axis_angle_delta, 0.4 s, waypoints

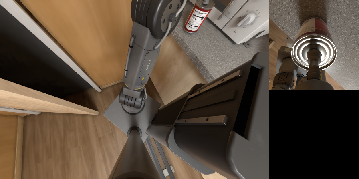R 7 -460 1028, 0 0 -100, -84 -55 0, 0. Base. Camera -28 106 1247, 21 -29 -93, -81 -58 0

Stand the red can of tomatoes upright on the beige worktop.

position: 0.1 0.0 -1.0; rotation: -0.76 -0.19 -0.62 0.2
base: 0.0 0.0 0.0
